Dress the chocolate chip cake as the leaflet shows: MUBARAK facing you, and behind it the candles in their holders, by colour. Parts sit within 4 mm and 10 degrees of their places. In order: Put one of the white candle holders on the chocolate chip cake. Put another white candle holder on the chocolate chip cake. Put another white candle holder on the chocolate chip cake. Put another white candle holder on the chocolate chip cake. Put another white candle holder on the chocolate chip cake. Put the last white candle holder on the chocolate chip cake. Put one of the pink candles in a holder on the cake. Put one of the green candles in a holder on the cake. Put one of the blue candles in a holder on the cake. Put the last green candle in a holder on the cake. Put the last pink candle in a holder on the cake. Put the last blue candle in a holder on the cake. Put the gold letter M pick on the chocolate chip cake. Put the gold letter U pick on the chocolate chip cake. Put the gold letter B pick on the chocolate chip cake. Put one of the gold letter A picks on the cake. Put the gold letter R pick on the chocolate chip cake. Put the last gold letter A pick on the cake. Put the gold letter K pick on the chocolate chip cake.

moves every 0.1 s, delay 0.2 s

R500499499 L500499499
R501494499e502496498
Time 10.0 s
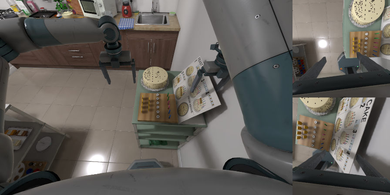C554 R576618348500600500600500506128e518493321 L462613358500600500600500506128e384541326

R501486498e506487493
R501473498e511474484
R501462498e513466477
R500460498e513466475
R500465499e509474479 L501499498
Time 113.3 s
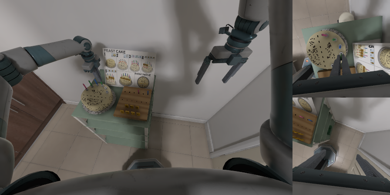C554 R576601347500600499600500506128e526476309 L411645393500600500516500599006e372561319

L501505498
L501505498
L501505499
L501505499
L501503499
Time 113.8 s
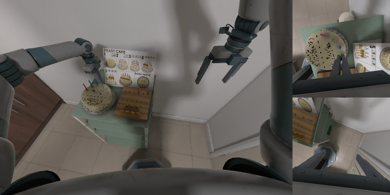C554 R576601347500600499600500506128e526476309 L411648393500600500516500599006e373562319

hold
hold
L501500499500500500522
hold
hold
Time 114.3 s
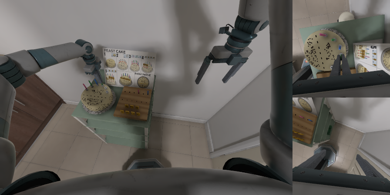C554 R576601347500600500600500506128e526476309 L411649393500600500516500599006e373563319

hold
L501493498
L501483498
L503474498
L508469498
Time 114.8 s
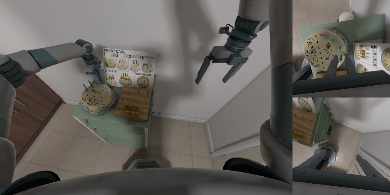C554 R576601347500600499600500506128e526476309 L411649393500600500516500599028e373563319

L522474497
L539482496e517491513
L555493495e526497518
L564502493e532501521
L569508493e537507522
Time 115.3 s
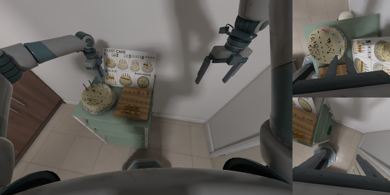C554 R576600347500600499600500506128e527476309 L419639393500600500516500599028e374558320

L570513492e540511522
L570516492e543512522
L569518492e544514520
L568520493e547516519
L566523493e547517516
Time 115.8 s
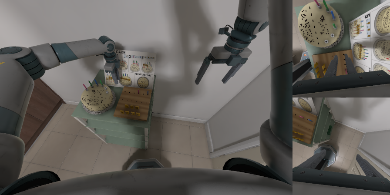C554 R576601347500600499600500506128e526476309 L447644390500600500516500599028e387561328

L564526493e550520515
L560528493e550520513
L550527494
L535525496
L519518498
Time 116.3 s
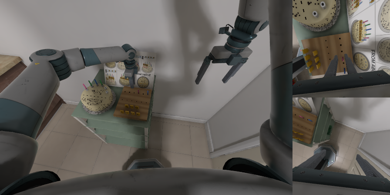C554 R576601347500600499600500506128e526476309 L473655388500600499516501599028e407567335

L508511498
hold
hold
L500499499501500500500
hold
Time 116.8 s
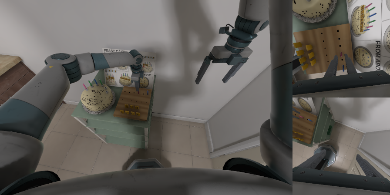C554 R576601347500600499600500506128e526476309 L480661387500600500516500599028e415572336

hold
L499508499
L499517499
L499523498
L500522499
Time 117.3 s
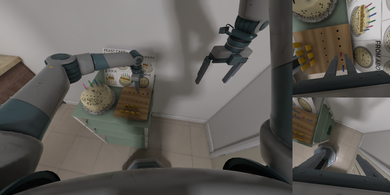C554 R576601347500600499600500506128e526476309 L480662387500600500516500599028e415572336

L500514499
L500507499
hold
hold
hold
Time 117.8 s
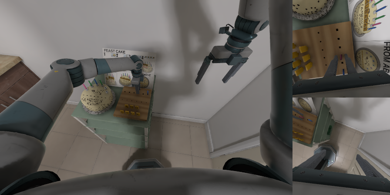C554 R576601347500600499600500506128e526476309 L480669387500600500516500599028e416577336

hold
hold
L499499499
L498499499
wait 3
L500499499500500500472
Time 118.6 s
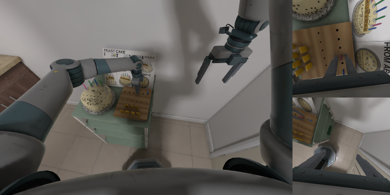C554 R576601347500600499600500506128e526476309 L480669387500600500516500599028e416578336

hold
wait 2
L500497498
L500489498
L499479499e497487502
L494468499e491479502
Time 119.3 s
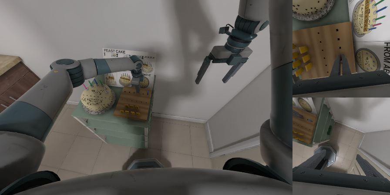C554 R576601347500600499600500506128e526476309 L480669387500600500516500599006e416578336

L487462499
L471460498
L455461498
L441465498
L435469499e451482485
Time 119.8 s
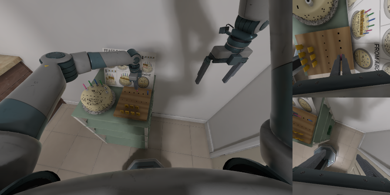C554 R576601347500600499600500506128e526476309 L476658387500600501516499599006e410570336

L433474498e453483483
L432477499e453483480
L431480498
L431483498
L432487498
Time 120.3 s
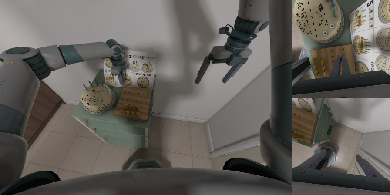C554 R576601347500600499600500506128e526476309 L450645387500600501516499599006e389562329

L436493498
L449502498
L465508499e486503489
L483508499
hold
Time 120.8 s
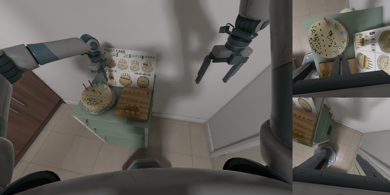C554 R576600347500600499600500506128e526476309 L423640387500600500516500599006e372559319

L500501499
hold
hold
hold
hold
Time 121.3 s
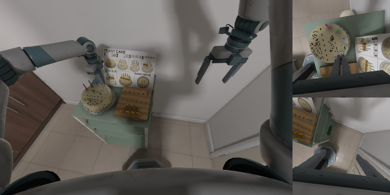C554 R576601347500600499600500506128e526476309 L418643387500600500516500599006e370560317

hold
L502498499
hold
hold
hold
L501499499
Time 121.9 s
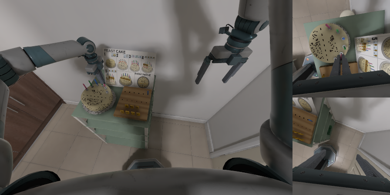C554 R576601347500600499600500506128e526476309 L418643387500600500516500599006e371560317

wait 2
L501500499
L501502499
L501504499
L501505499
L501505499
L501505499
L501505499
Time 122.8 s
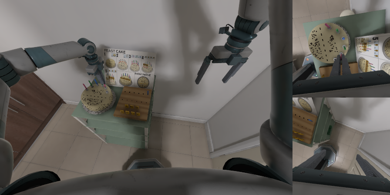C554 R576601347500600499600500506128e526476309 L418645387500600500516500599006e371561318

L501505498
L501505498
L501505498
L500505499
L501505499
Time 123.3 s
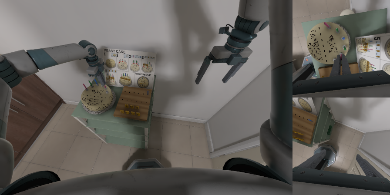C554 R576601347500600499600500506128e526476309 L418648387500600500516500599006e371562318

L501504499
hold
hold
L501499499
hold
hold
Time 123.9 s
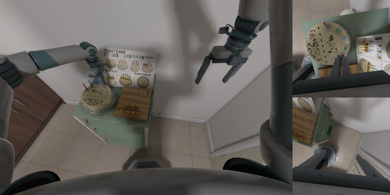C554 R576601348500600500600500506128e526476309 L418649387500600500516500599006e371563318

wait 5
L501499499500500500522
hold
hold
L501493499
L501484498
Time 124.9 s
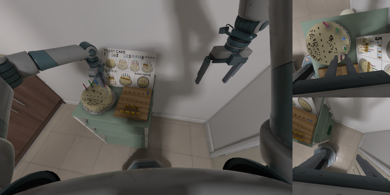C554 R576601347500600499600500506128e526476309 L418649387500600500516500599028e371563318

L504475499
L509471498
L522475498
L539482498
L555492497e530497521
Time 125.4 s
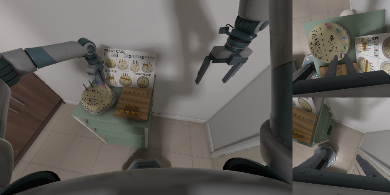C554 R576601347500600499600500506128e526476309 L419643387500600500516500599028e371560318

L565500497e537501524
L568506496e543505526
L570509496e547508526
L569512496e547510523
L569514496e549512521
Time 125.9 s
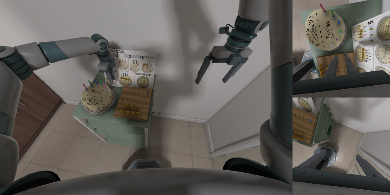C554 R576601347500600499600500506128e526476309 L440640386500600500516500599028e382559325

L568516496e552514520
L568517497e553514517
L567519496e555516515
L567521496e558516513
L564523496
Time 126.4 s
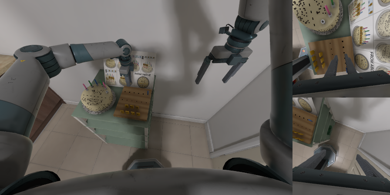C554 R576601347500600500600500506128e526476309 L468646385500600500516500599028e402563334

L560525497
L548525497
L534522498
L518516498
L508509499
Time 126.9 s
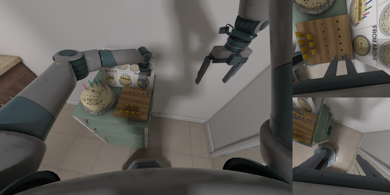C554 R576601347500600499600500506128e526476309 L494656384499600499516501599028e425570338

hold
hold
hold
hold
hold
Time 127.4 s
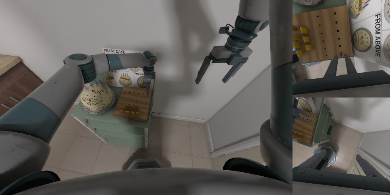C554 R576601347500600499600500506128e526476309 L499661384500600500516500599028e430574338

hold
L498499498
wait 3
L499500499
L499508499
L498517500
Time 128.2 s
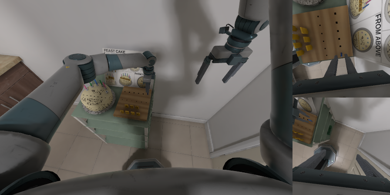C554 R576601347500600499600500506128e526476309 L499661384500600500516500599028e429574338

L499523499
L499521500
L500514499
hold
hold
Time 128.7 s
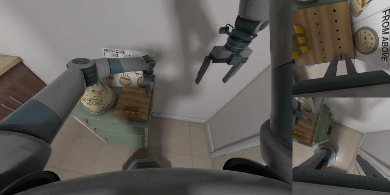C554 R576601347500600499600500506128e526476309 L498668384500600500516500599028e431578337

hold
L499499499500500500472
hold
hold
hold
L500498498
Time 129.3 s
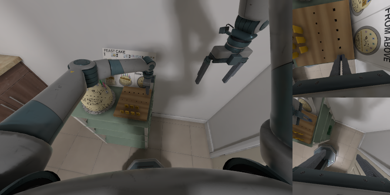C554 R576601347500600499600500506128e526476309 L498669384500600500516500599007e431579337

L500491498e500493501
L499482499
L496472499
L491466498
L477465496
L462466495
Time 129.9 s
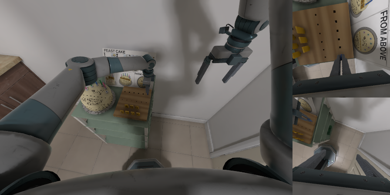C554 R576601347500600499600500506128e526476309 L498665384500600500516500599006e430576338

L449470494e451480496
L442472493e445479492
L439476492
L438478492
L437481493
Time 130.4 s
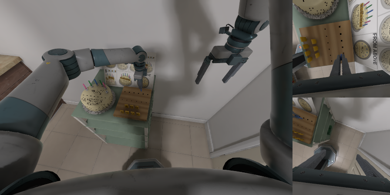C554 R576601347500600499600500506128e526476309 L483652383500600501516499599006e413567337

L436482493
L436484492e451490479
L436486492e451489476
L436488493e454490475
L436491493e458493475
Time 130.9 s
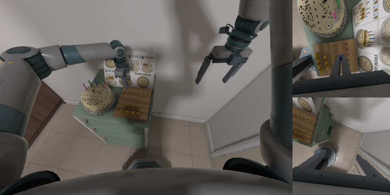C554 R576601347500600499600500506128e526476309 L457644380500600500516500599006e390562329

L438494493e462496475
L443499493e467499476
L456505494e476501482
L471509496e486504489
L486507497e494504495
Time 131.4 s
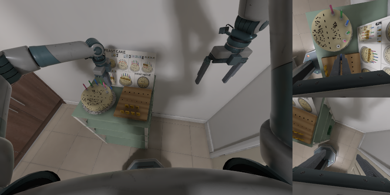C554 R576601347500600499600500506128e527476309 L431641378500600500516500599006e371559318

L495502499e499503499
hold
hold
hold
hold
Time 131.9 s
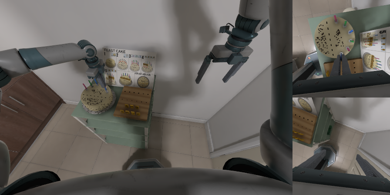C554 R576600347500600499600500506128e526476309 L423643377500600500516500599006e367559315

hold
hold
L502499499
L503499499
hold
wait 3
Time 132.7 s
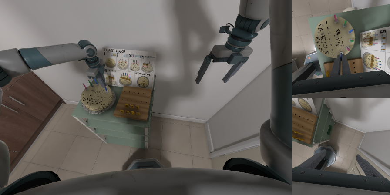C554 R576600347500600499600500506128e526476309 L423642377500600500516500599006e367559315

L500501499
L500503498
L500505498
L501505499
L501505499
L501505499
